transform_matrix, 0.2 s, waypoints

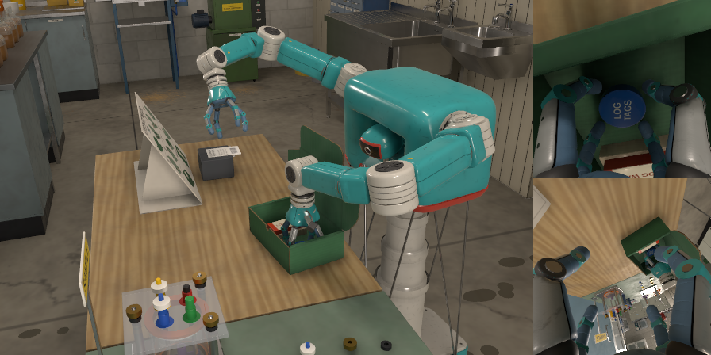R 494 -217 245, 0 58 -82, -27 79 56, 97, tips 0 -55 123, 55 0 123, 0 55 123, -55 0 123. L 415 122 19, 1 0 -100, 82 57 1, 65, tips 0 39 123, 39 0 123, 0 -39 123, -39 0 123. Base. Camera 911 1197 777, -32 -85 -43, -93 37 -3
right matrix: -0.962 -0.272 -0.004 0.494 -0.225 0.786 0.576 -0.217 -0.154 0.555 -0.817 0.245; gripper: 0.097; thumb: 0.000 -0.055 0.123; index: 0.055 0.000 0.123; middle: 0.000 0.055 0.123; ring: -0.055 0.000 0.123
left matrix: -0.573 0.820 0.009 0.415 0.820 0.573 0.000 0.122 -0.005 0.008 -1.000 0.019; gripper: 0.065; thumb: 0.000 0.039 0.123; index: 0.039 0.000 0.123; middle: 0.000 -0.039 0.123; ring: -0.039 0.000 0.123
base: 0.000 0.000 0.000

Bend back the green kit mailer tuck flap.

right matrix: -0.962 -0.272 -0.004 0.494 -0.224 0.786 0.576 -0.217 -0.153 0.555 -0.818 0.245; index: 0.056 0.000 0.123
left matrix: -0.573 0.820 0.009 0.415 0.820 0.573 0.000 0.122 -0.005 0.008 -1.000 0.039; gripper: 0.066; index: 0.040 0.000 0.123; middle: 0.000 -0.040 0.123
